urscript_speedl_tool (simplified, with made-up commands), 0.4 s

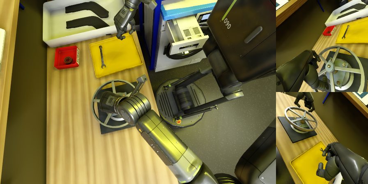R -84 520 469, 0 100 0, -79 0 -62, 13, tips 17 27 106, 18 67 108, 6 44 74, -10 40 66, -21 39 60. L -131 540 128, -6 100 3, 91 7 -40, 33, tips 16 -14 108, 16 -79 109, 7 -43 73, -10 -40 65, -22 -40 58. Base. Camera 710, -5 95 31, 100 6 0

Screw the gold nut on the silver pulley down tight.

right: speedl(in_tool([0.001, 0.000, 0.000, 0.00, 0.00, 0.00]), a=5)
right: rq_move(220)
right: set_thumb([0.000, 0.000, 0.000])
right: set_index([0.000, 0.000, 0.000])
right: set_middle([0.000, 0.000, 0.000])
right: set_ring([0.000, 0.000, 0.000])
right: set_little([0.000, 0.000, 0.000])
left: speedl(in_tool([-0.076, 0.150, -0.069, -0.06, 0.00, -0.41]), a=5)
left: rq_move(169)
left: set_thumb([0.000, 0.000, 0.000])
left: set_index([0.000, 0.000, 0.000])
left: set_middle([0.000, 0.000, 0.000])
left: set_ring([0.000, 0.000, 0.000])
left: set_little([0.002, 0.001, 0.003])
set_base([0.000, 0.000, 0.000])
